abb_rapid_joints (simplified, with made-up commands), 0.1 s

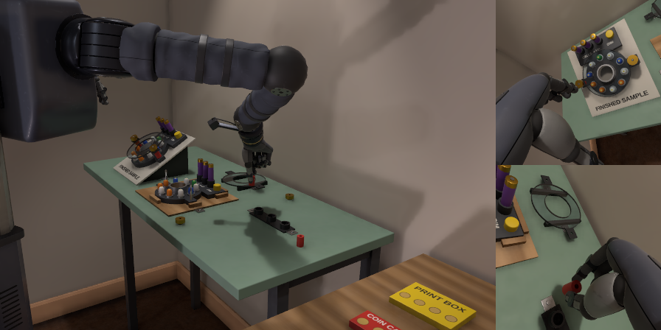R joints 80 60 -111 106 41 -37 58, 535 -265 102, 0 0 -100, 97 26 0, 4, tips 15 32 124, 16 59 125, 7 44 64, -10 42 56, -22 41 51. L joints 40 81 -39 129 63 -65 38, 461 315 273, 1 0 -100, -99 17 -1, 96, tips 15 12 123, 21 -106 124, 4 -106 125, -13 -107 122, -28 -104 102. Torso joints 780. Base. Camera -576 -920 526, 82 49 -29, 52 -86 1
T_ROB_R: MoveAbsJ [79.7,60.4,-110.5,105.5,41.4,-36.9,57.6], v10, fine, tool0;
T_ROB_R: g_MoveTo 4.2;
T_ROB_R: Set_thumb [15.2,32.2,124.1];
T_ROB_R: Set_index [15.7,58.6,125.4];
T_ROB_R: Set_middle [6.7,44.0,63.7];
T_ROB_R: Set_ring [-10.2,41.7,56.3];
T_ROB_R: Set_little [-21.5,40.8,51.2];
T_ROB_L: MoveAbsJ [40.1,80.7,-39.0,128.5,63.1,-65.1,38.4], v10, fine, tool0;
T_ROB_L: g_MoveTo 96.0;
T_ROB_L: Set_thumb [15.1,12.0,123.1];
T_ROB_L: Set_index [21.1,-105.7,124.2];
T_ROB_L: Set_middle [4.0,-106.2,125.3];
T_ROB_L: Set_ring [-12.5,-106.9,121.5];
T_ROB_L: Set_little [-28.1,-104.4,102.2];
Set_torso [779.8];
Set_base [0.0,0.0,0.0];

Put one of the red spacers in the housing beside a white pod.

T_ROB_R: MoveAbsJ [77.2,57.9,-107.6,111.8,35.9,-44.4,64.9], v300, fine, tool0;
T_ROB_R: g_MoveTo 0.0;
T_ROB_R: Set_thumb [16.2,45.8,119.9];
T_ROB_R: Set_index [17.7,44.5,120.3];
T_ROB_R: Set_middle [6.7,44.8,63.2];
T_ROB_R: Set_ring [-10.5,41.9,55.9];
T_ROB_R: Set_little [-21.3,41.4,50.7];
